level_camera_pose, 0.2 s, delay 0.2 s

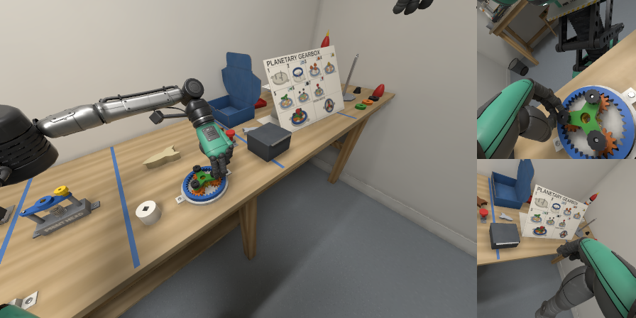R 238 -2 265, -1 100 1, 9 -1 100, 96, tips 15 -12 123, 21 106 124, 4 106 125, -13 107 122, -28 104 102. L -88 330 328, 0 100 0, -55 0 83, 0, tips 6 -50 117, 23 -61 126, 7 -57 124, -10 -43 56, -22 -42 51. Base. Camera 385, -5 66 75, 100 7 0
R560499316499600501509499600096t500500500i500500500m500500500r500500500l500500500 L478582332500600500445500583000t500500500i500500500m500500500r500500500l500500500 B500500500

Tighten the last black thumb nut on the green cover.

R559499316500600501509500600096 L476583332499600500421499561031t507528508i500490500m500487500r500502507l500502506
